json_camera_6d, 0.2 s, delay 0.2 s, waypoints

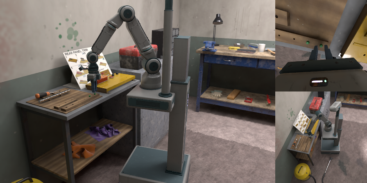R -292 -10 1636, 1 94 33, 18 -32 93, 23. Base. Camera 1433, 0 -94 -33
{"arm": {"position": [-0.292, -0.010, 1.636], "rotation": [-0.983, -0.055, 0.176, 0.184, -0.324, 0.928], "gripper": 0.023}, "base": [0.000, 0.000, 0.000]}

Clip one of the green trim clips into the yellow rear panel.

{"arm": {"position": [-0.291, 0.005, 1.641], "rotation": [-0.983, -0.057, 0.174, 0.183, -0.321, 0.929], "gripper": 0.023}, "base": [-0.001, 0.000, 0.000]}
